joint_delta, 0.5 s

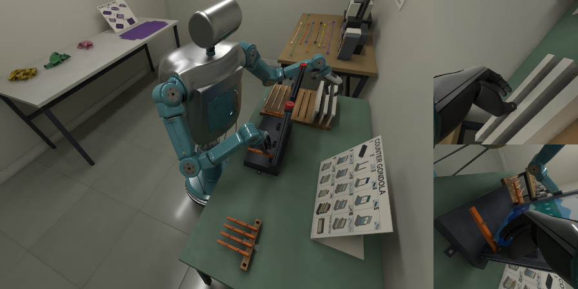R joints 37 15 -45 116 51 -81 -58, 406 27 861, 41 16 -90, -37 93 -1, 19, tips 14 30 124, 24 64 126, 7 64 125. L joints 12 42 39 90 -140 73 162, 444 645 881, 10 14 -98, -96 -26 -14, 25, tips 15 -27 124, 23 -66 125, 6 -67 125. Torso joints 268. Base. Camera 699 -564 1600, -50 45 -74, 71 70 -5

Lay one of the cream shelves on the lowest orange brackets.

R500500500500501500500499t500500500i500500500m500500500 L661589400263521523492499t500500500 B500500500
